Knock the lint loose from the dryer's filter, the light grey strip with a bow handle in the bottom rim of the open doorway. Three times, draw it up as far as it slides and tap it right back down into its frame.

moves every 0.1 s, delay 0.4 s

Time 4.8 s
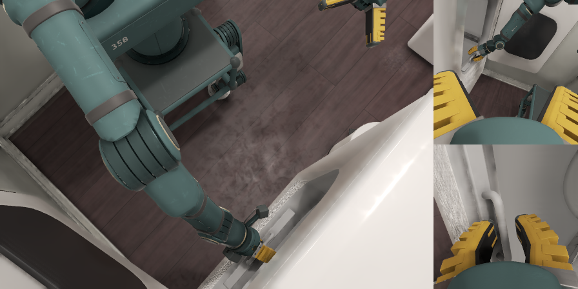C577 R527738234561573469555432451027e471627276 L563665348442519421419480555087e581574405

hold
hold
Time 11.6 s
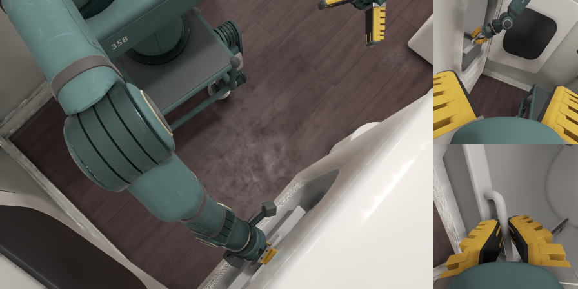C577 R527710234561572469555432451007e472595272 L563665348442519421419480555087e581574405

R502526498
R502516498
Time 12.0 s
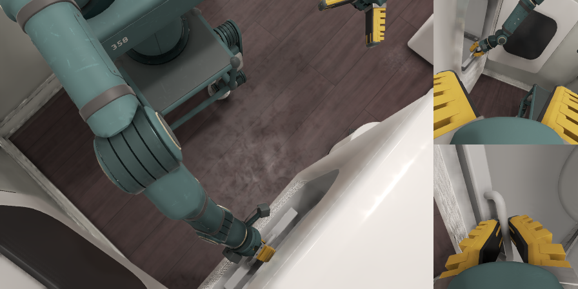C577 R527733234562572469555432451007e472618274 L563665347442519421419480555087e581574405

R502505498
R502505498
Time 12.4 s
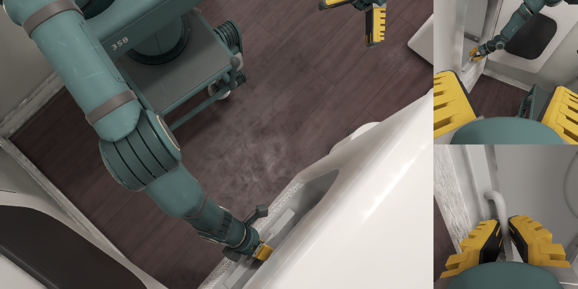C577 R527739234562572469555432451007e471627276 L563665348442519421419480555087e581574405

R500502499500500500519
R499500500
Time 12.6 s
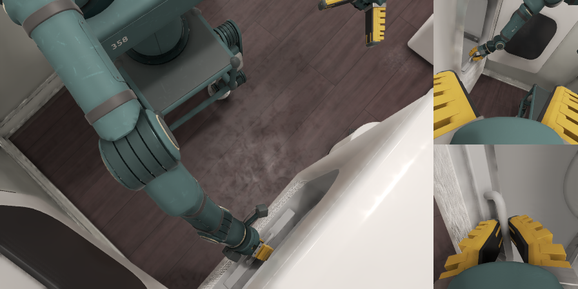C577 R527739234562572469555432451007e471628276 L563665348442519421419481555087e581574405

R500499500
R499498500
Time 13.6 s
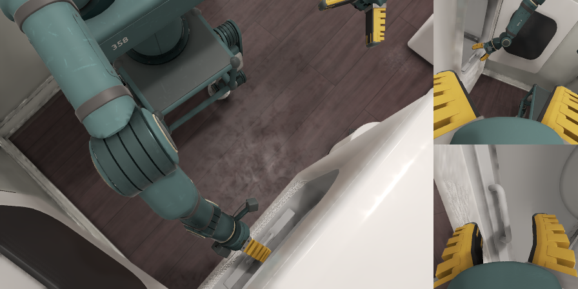C577 R519730238562572468554432451066e471617273 L563665348442519421419480555087e581574405

R486485507
R495495503
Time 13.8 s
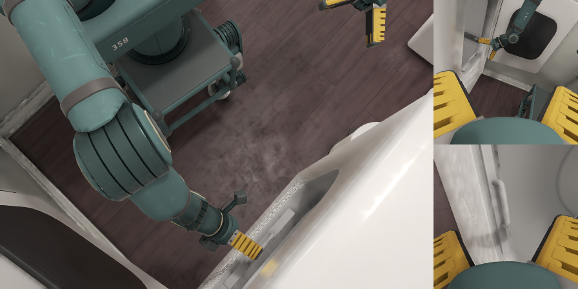C577 R512721242562572468554432451087e470606271 L563665348442519421419480555087e581574405

hold
hold
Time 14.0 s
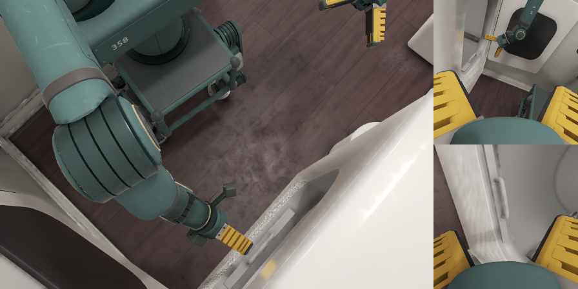C577 R506714245562572468554432451087e468597270 L563665348442519421419480555087e581574404

hold
hold
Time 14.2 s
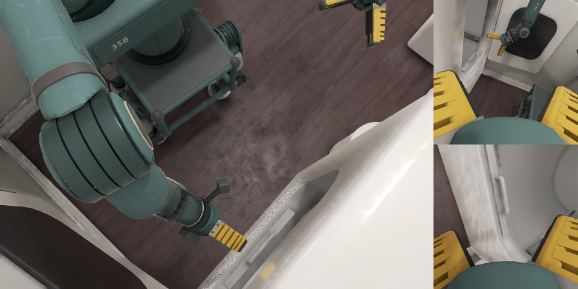C577 R504711246562572468554432451087e467593270 L563665348442519421419480555087e581574404

hold
hold
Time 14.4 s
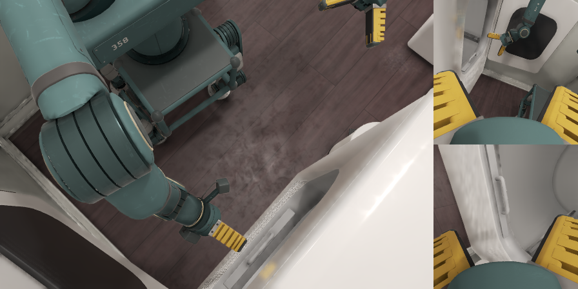C577 R504712246562572468554432451087e467593270 L563665347442519421419480555087e581574404

hold
hold
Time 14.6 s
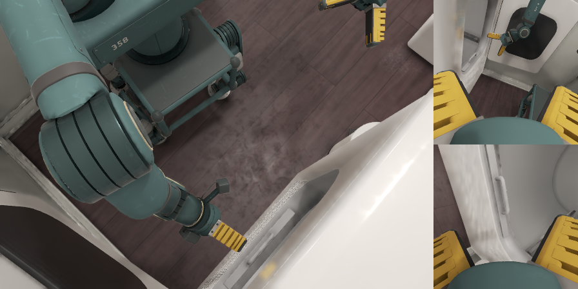C577 R504712246562572468554432451087e467593270 L563665347442519421419480555087e581574404

hold
hold
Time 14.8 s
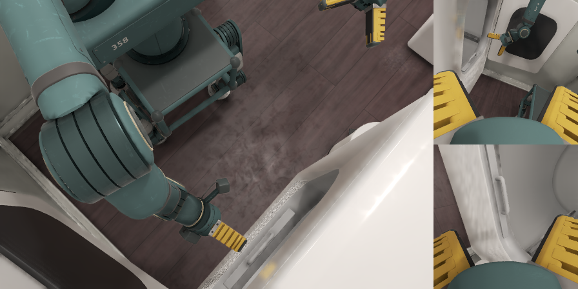C577 R504712246562572468554432451087e467593270 L563665347442519421419480555087e581574404

hold
hold
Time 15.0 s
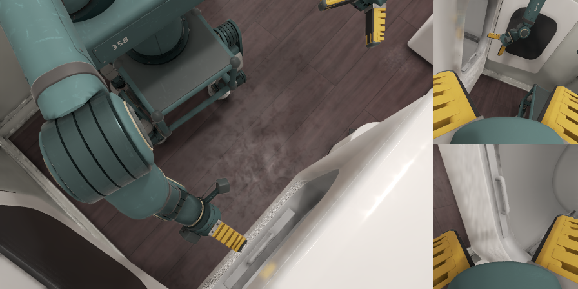C577 R504712246562572468554432451087e467593270 L563665348442519421419480555087e581574404

done
